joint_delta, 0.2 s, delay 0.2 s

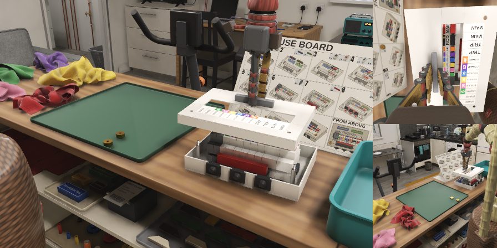R joints 22 32 20 65 1 63 46, 691 -267 168, 0 1 -100, -93 -37 -1, 13. Torso joints 248. Base. Camera 24 -811 480, 58 70 -42, 77 -63 0

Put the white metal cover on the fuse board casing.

R513539515487493459486487 B500500500
